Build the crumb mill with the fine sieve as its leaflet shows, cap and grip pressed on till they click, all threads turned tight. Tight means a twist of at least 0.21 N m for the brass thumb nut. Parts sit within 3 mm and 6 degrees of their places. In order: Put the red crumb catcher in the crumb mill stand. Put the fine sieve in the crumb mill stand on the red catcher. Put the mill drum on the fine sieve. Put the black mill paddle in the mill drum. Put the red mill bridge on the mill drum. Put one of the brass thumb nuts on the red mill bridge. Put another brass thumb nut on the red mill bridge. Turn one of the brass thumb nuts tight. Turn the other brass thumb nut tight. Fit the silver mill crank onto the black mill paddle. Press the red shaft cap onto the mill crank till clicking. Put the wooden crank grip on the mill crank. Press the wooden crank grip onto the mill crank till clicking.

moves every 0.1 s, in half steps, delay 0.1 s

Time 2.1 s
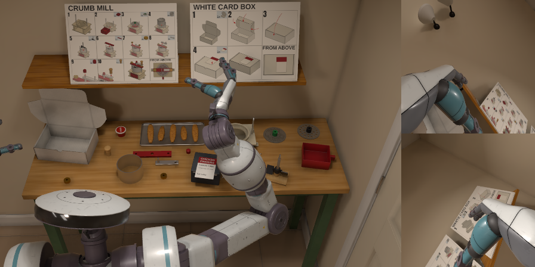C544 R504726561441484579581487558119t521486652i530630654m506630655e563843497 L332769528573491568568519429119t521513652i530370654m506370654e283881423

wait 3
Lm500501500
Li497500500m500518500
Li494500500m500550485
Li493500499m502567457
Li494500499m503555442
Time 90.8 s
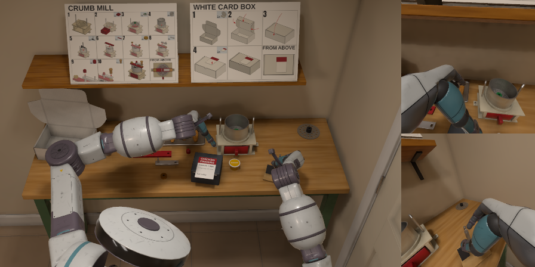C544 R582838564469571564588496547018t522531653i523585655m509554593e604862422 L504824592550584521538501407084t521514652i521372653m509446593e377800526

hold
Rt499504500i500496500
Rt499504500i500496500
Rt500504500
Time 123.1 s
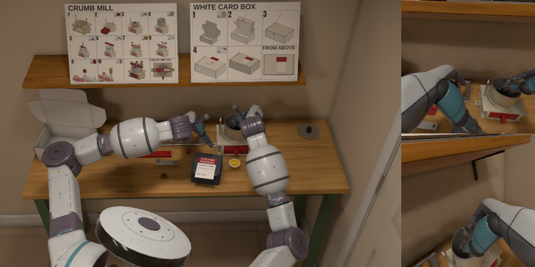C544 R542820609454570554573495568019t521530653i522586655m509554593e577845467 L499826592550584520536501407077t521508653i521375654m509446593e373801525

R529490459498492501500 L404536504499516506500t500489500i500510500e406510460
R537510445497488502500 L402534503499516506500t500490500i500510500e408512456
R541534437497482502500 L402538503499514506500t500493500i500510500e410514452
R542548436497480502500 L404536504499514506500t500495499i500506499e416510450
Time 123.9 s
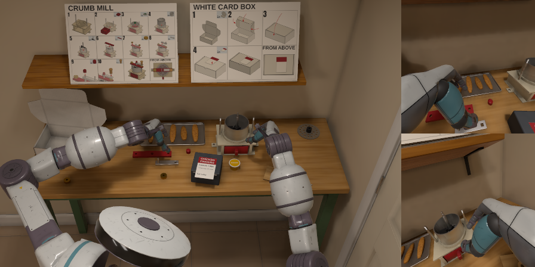C544 R556828587444571542559498581019t521530653i522585655m509554593e593853447 L458842593545589510514504401046t522487652i522396654m509446593e336806506

R509516486 L434536504500510503500t500498500i500502500e461506464
L457530502500506503500t501494501i501506500m500500498
L480516503t500503501i500497499m500500501
Lt500502500i500498500
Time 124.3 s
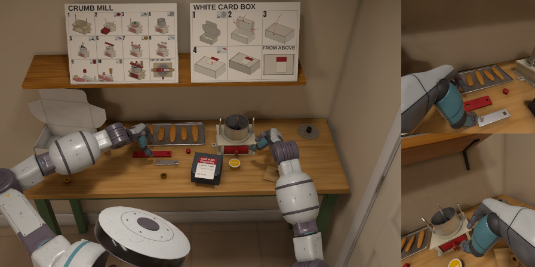C544 R558832583441570540555499583019t521530653i522585655m509554593e595856442 L443849593543590506506504400039t522483652i522402653m508446592e327808497

Lt500498500i500501500m500500499
Lt500489499i501511499m501500496
Li501512498
Li501507499m500500496
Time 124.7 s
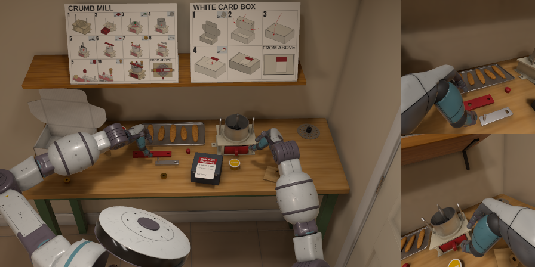C544 R558832583441570539555500583019t521530653i522585655m509554593e595856442 L442850594543590506506504400034t522480652i522405653m508446591e326808497

Lm500500496
Lt500514500i499486500m500500505
Lt503514499m500500506
Lt500512498
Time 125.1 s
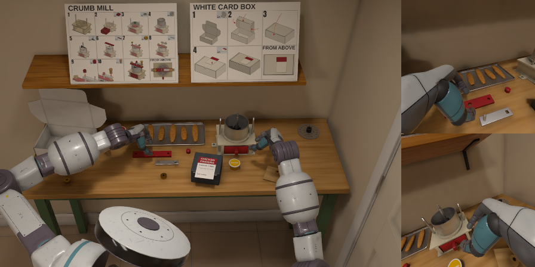C544 R558832583441570539555500583019t521530653i522585655m509554593e595856442 L442850594543590506506504400027t522475652i523410652m509446587e326808497

Lt504505499
L500504500t499500499
L493516500498502501500t503499500
L487530500498504501500t497498499
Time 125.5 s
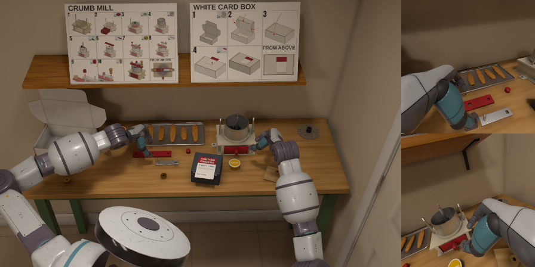C544 R558832583441570539555500583019t521530653i522585655m509554593e595856442 L442850594543590506506504400045t525487650i522398651m509446593e326808497

L496538501t498500500
L506540501
L511534502t498501500
L510526500
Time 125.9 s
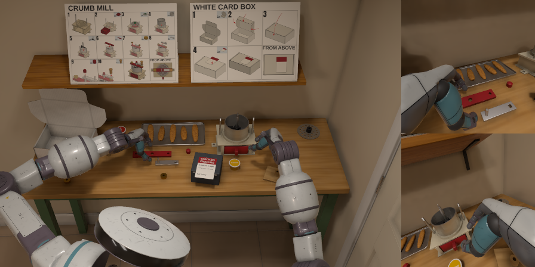C544 R558832583441570539555500583019t521530653i522585655m509554593e595856442 L441858594542591505504503400043t522485650i522398651m509446593e326811497

L504514499
hold
hold
L500500500
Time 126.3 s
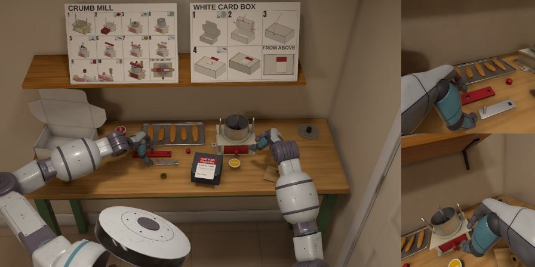C544 R558832583441570539555500583019t521530653i522585655m509554593e595856442 L442861594542591505504503400044t521486650i522398651m509446593e327812497

hold
L500502500
L500506500
L500506500
L500500500t502501500
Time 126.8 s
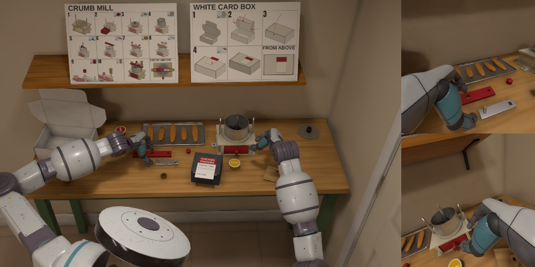C544 R558832583441570539555500583019t521530653i522585655m509554593e595856442 L442862594542591505504503400044t521486650i522398651m509446593e327812497

hold
Lt499500500
Lt497500500
hold
Lt503500500
Lt503500500
L500500493t501499500
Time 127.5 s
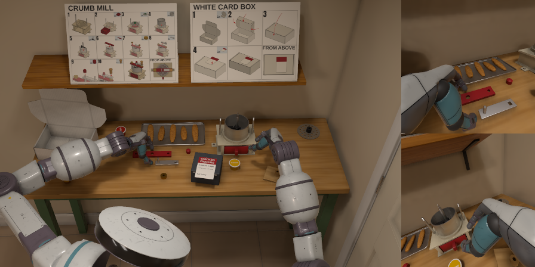C544 R558832583441570539555500583019t521530653i522585655m509554593e595856442 L442862594542591505504503400044t521486650i522398651m509446593e327812497

L500500483t498499500
L500500480
L502500479t499500500
L502500486
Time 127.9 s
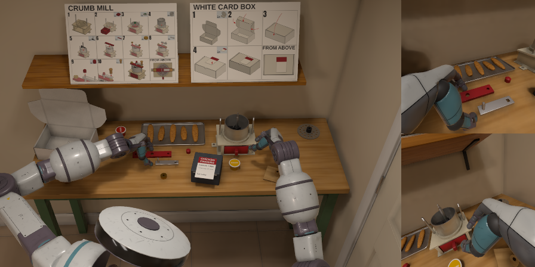C544 R558832583441570539555500583019t521530653i522585655m509554593e595856442 L442862591542591505504503400043t521485650i522398651m509446593e326812496

hold
hold
L499500518t500500499i500502498
L499500533t501496492i501505492
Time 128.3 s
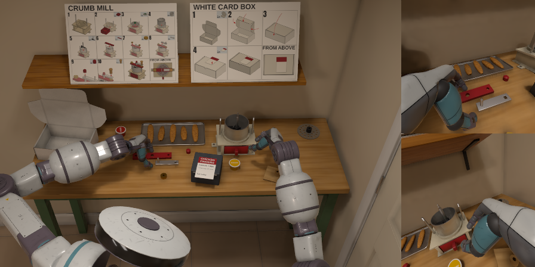C544 R558832583441570539555500583019t521530653i522585655m509554593e595856442 L443862589542591505504503400043t521485650i522398651m509446593e325812495

L502506526t502492485i502508487
L504510509t503490485i503509486
L503510500t500496499i500503500m500500499
L504508499t500501499i500499499m499500500
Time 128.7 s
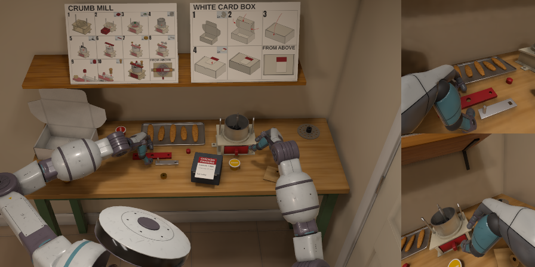C544 R558832583441570539555500583019t521530653i522585655m509554593e595856442 L443863594542591504504503400031t523477637i524407639m509446593e327813497

L504510499t500499498i500501498m500500501
L506510501t501497498i501504497m500500499
L504508502t501490498i501510497m500500496
L503506500t500500498i500500498m501500500
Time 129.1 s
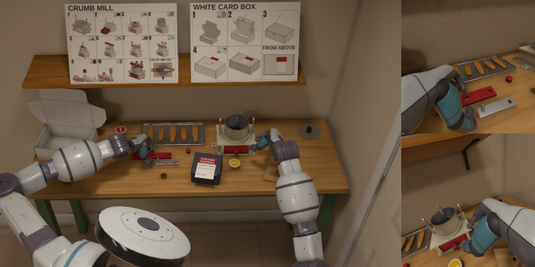C544 R558832583441570539555500583019t521530653i522585655m509554593e595856442 L444865594542591505504503400028t524475635i524409637m508446593e328814498

Lt500500499i500499499m500500501
Lt500504498i500496499m500500503
hold
Lt500501499
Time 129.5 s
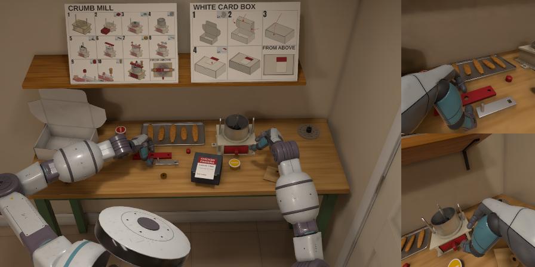C544 R558832583441570539555500583019t521530653i522585655m509554593e595856442 L444866594542591505504503400026t524474634i525410635m509446593e328815498

Lt500498500i500502500
Lt500495500i500505500
hold
Lt500496500i500505500
Li501505500
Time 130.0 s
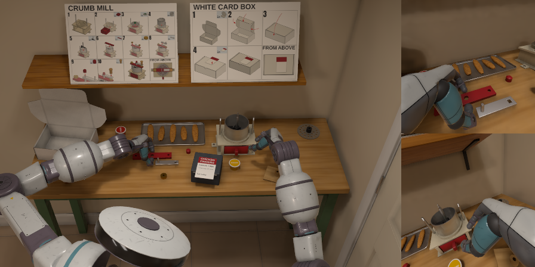C544 R558832583441570539555500583019t521530653i522585655m509554593e595856442 L444866594542591505504503400020t524470633i525414635m508446593e328815498

Lt500498500i501505500
Lt500498500i501505500
Lt500497500i500505500
Lt500498500i499500500
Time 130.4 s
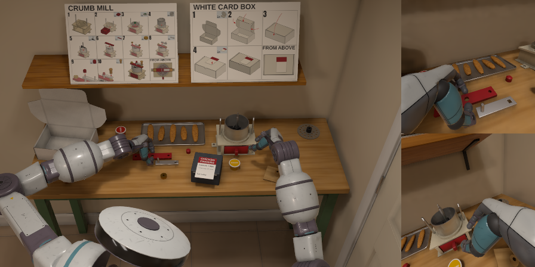C544 R558832583441570539555500583019t521530653i522585655m509554593e595856442 L444866594542591505504503400014t524467633i526420635m508446593e328815498

L500502500t500499499i500502499m500500499
Lt500498498i500503498m500500497
Lt500497499i501505499m500501496
Lm500500496
L500504500t500496499i501505499m500500496
Lm500500497
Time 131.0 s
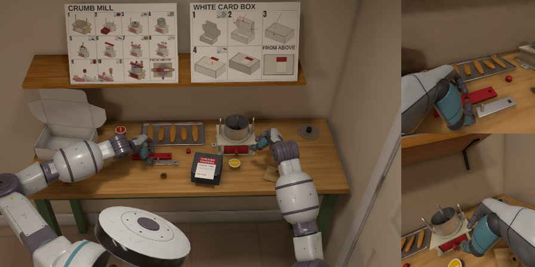C544 R558832583441570539555500583019t521530653i522585655m509554593e595856442 L444866594542591505504503400013t524467633i526420636m509446589e328815498

Lt500495498i501506498m500500497
Li501507497m500500497
hold
Lt500494498i501508497m500499497
L500498500
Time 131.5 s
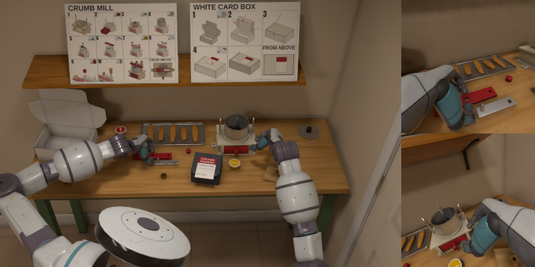C544 R558832583441570539555500583019t521530653i522585655m509554593e595856442 L444866594542591505504503400013t524467634i526420636m509446584e328815498

L500488500t500492497i501509496m500499498
L506472501m500500498
L521450502t500495497i501506497m500500497
L541434502t500496498i501505498
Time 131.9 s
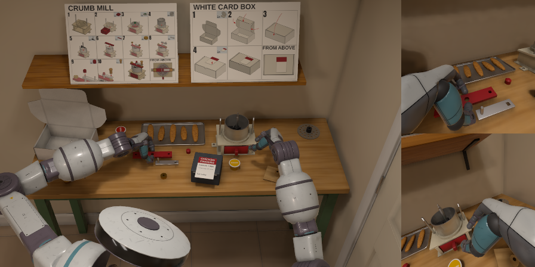C544 R558832583441570539555500583019t521530653i522585655m509554593e595856442 L445862594542591505505503400014t524467634i526420636m509445582e328814498

L565430504e544480539
L584434505m500499499e558478549
L594440505e569480553
L596444506e572482551
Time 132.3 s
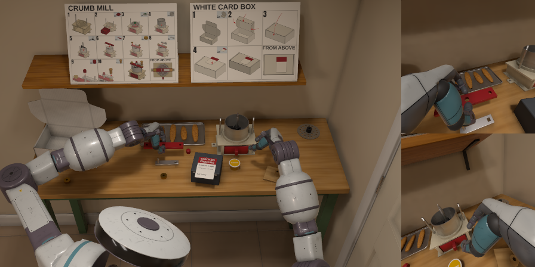C544 R558832583441570539555500583019t521530653i522585655m509554593e595855442 L460847595543590505504503400014t524466634i526420636m509444579e337810506

L598446505e576482548
L600446503502500499500e579480546
L598450502e581480542
L598450505i501506497e583478538
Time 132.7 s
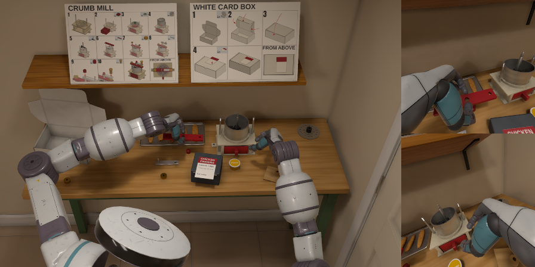C544 R558832583441570539555500583019t521530653i522585655m509554593e595856442 L482835596543590504504503400014t524466634i526420636m509444579e354806517

L599450506502502499500t501494497i501507497e589476536
L599452506i501508497e591478532
L602454509503500498500t501492496i502509496e593476528
L602458514i502510495e601476525
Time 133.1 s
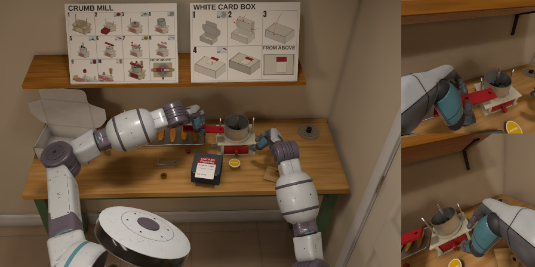C544 R558832583441570539555500583019t521530653i522585655m509554593e595856442 L504824598543590504503503400014t525466634i526420636m509444579e374801525

L601462522t500491496e601478519
L599464533e609476516
L592474547501498502500e606480509
L580480555e605482504
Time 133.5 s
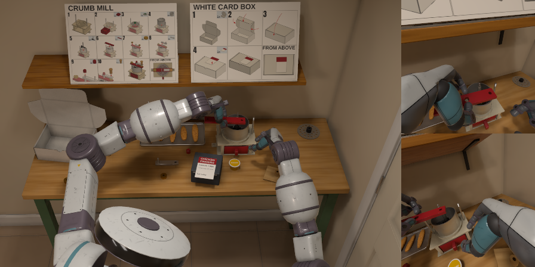C544 R558832583441570539555500583019t521530653i522585655m509554593e595856442 L526817604543590504503503400014t524466634i526420636m509444579e396796529

L561486549501498502500e583486498
L539492539e560490498
L517496523
hold
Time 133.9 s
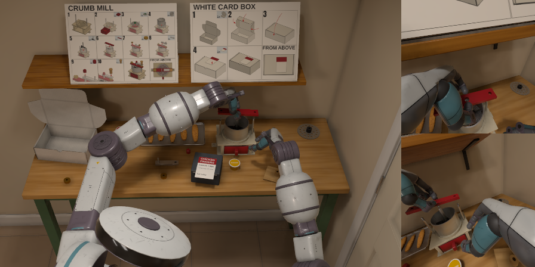C544 R558832583441570539555500583019t521530653i522585655m509554593e595855442 L538814613542591504504503400014t524466634i526420636m509444579e416792530

hold
hold
L500502500500500500500
hold
